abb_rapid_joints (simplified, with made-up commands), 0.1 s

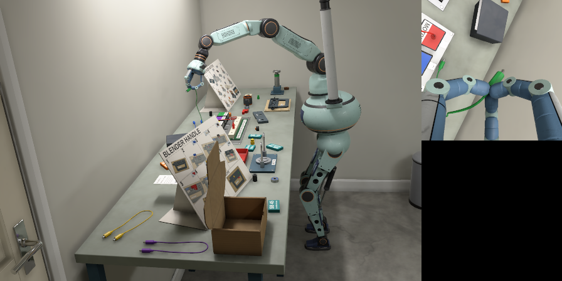R joints -27 43 55 19 49 12, 642 405 1131, 30 47 -83, 94 0 34, 2, tips 0 -12 132, 5 2 130, -8 4 132. Torso joints 306. Base. Camera 45 2482 1629, 22 -91 -34, -97 -21 -9
MoveAbsJ [-27.2,42.6,55.2,18.9,49.0,12.4], v10, fine, tool0;
g_MoveTo 2.1;
Set_thumb [0.0,-11.8,132.0];
Set_index [5.3,2.3,129.7];
Set_middle [-8.4,4.5,132.3];
Set_torso [305.8];
Set_base [0.0,0.0,0.0];

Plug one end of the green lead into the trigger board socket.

MoveAbsJ [-28.3,40.5,54.4,16.2,50.1,17.8], v200, fine, tool0;
g_MoveTo 0.0;
Set_thumb [0.0,-8.4,129.4];
Set_index [2.7,1.5,128.4];
Set_middle [-3.0,0.8,128.3];
Set_base [0.0,0.2,0.0];
